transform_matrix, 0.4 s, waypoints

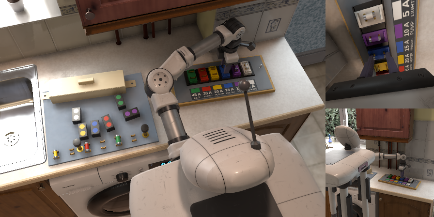R 729 -311 71, -1 0 -100, -99 13 1, 33. Base. Camera -58 200 1252, 49 -14 -86, -30 -95 -1
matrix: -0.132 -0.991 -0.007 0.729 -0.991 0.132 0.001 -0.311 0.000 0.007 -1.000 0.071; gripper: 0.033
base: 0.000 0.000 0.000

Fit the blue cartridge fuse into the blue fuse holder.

matrix: -0.132 -0.991 -0.006 0.729 -0.991 0.132 0.000 -0.311 0.001 0.006 -1.000 0.062; gripper: 0.028
